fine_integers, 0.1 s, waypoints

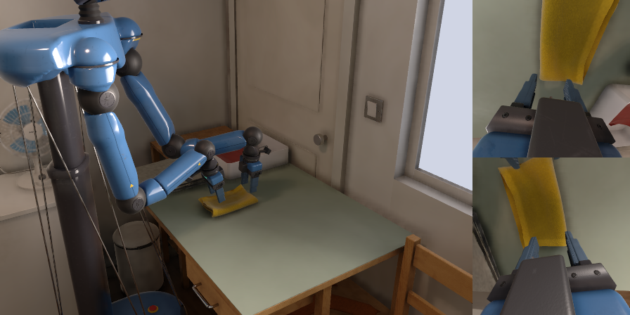R 399 79 88, 16 26 -95, 49 -86 -15, 55. L 526 152 87, -7 12 -99, -48 87 14, 55. Base. Camera 442 -1500 949, 2 91 -41, 100 -3 -2
39866,7916,8849,-28193,-7094,-3303,5495,52608,15207,8707,7732,-30001,-2073,5549,0,0,0

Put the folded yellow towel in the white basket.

39792,7878,8720,-28195,-7092,-3303,5495,52602,15204,8664,7811,-29933,-1916,5549,63,32,0
